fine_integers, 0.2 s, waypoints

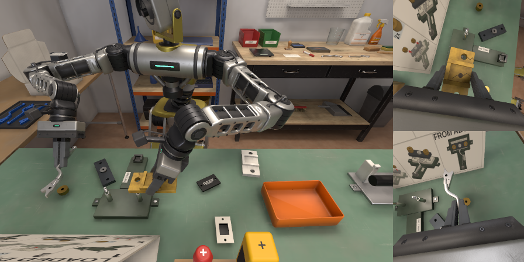R 501 -201 968, 63 12 -76, 20 -98 0, 5. L 511 87 975, 10 -49 -87, -98 -20 -1, 57. Base. Camera 811 259 1384, -78 -15 -60, -19 98 0
50114,-20090,96754,-28770,-2858,-10521,474,51115,8729,97462,21367,-17490,5731,5722,0,0,0

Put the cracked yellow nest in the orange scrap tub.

50104,-20094,96772,-28772,-2852,-10533,0,50005,14127,97862,21453,-17405,5747,4738,-1,-3,-1
